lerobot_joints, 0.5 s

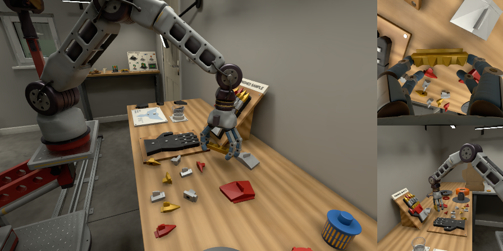R joints 31 42 86 -7 55 32, 813 -340 63, -9 -6 -99, 52 -86 1, 102, tips 18 -59 146, 18 58 146, -18 44 147, -18 -45 147. Torso joints 393. Base. Camera 519 -802 409, 33 84 -43, 93 -36 0
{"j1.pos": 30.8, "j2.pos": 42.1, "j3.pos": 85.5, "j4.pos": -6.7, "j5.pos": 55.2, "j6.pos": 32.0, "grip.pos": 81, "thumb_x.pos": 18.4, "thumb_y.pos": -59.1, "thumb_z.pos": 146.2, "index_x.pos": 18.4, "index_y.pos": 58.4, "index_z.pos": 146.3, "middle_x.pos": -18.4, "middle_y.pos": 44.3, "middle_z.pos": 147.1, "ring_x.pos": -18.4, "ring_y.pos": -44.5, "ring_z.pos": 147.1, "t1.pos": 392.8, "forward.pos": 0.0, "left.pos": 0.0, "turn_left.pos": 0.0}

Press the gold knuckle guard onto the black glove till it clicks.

{"j1.pos": 27.9, "j2.pos": 34.1, "j3.pos": 99.8, "j4.pos": -8.4, "j5.pos": 44.5, "j6.pos": -15.6, "grip.pos": 69, "thumb_x.pos": 18.4, "thumb_y.pos": -55.8, "thumb_z.pos": 147.3, "index_x.pos": 18.4, "index_y.pos": 52.4, "index_z.pos": 147.3, "middle_x.pos": -18.4, "middle_y.pos": 51.3, "middle_z.pos": 147.1, "ring_x.pos": -18.4, "ring_y.pos": -51.6, "ring_z.pos": 147.2, "t1.pos": 392.8, "forward.pos": 0.0, "left.pos": 0.2, "turn_left.pos": 0.0}
